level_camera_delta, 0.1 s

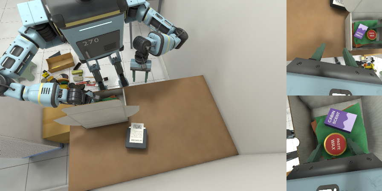R -241 848 321, 42 90 11, 26 -1 -97, 79. L 10 692 429, -2 92 -40, -100 0 7, 58. Base. Camera 901, 4 90 43, 100 -4 0

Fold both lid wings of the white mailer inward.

R499485500 L500500500 B500500500
